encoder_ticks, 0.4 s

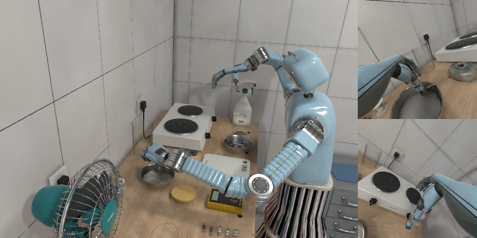R joints 90 101 -38 138 87 -90 72, 430 -240 284, 0 0 -100, 98 -18 0, 108, tips 16 23 126, 25 155 127, 7 155 127, -11 156 122, -28 156 103. L joints 42 60 -16 78 107 -52 -28, 648 244 80, 4 -39 -92, -81 53 -26, 39, tips 16 -61 127, 25 -116 128, 6 -117 127, -12 -117 122, -28 -120 106. Torso joints 338. Camera 301 1307 777, 22 -89 -41, -97 -25 3
3074,3200,1616,3613,3036,1020,2866,108,16,23,126,25,155,127,7,155,127,-11,156,122,-28,156,103,2522,2731,1867,2936,3261,1459,1726,39,16,-61,127,25,-116,128,6,-117,127,-12,-117,122,-28,-120,106,338

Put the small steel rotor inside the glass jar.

3074,3199,1616,3613,3036,1019,2866,108,16,23,126,25,155,127,7,155,127,-11,156,122,-28,156,103,2497,2706,1871,2921,3259,1470,1687,39,16,-61,127,25,-116,128,6,-117,127,-12,-117,122,-28,-120,106,338
